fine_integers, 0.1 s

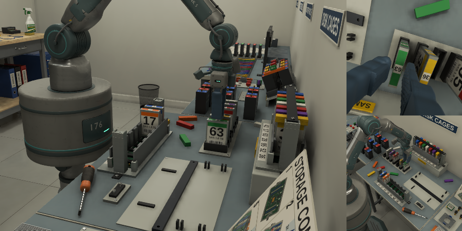R 594 113 979, 0 0 -100, -27 96 0, 21. Base. Camera 1017 -831 1343, -50 79 -34, 84 54 2
59361,11309,97939,-4209,31113,-49,2120,0,0,0

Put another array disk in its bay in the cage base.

59362,11204,95604,-4165,31083,-85,2120,1,0,0
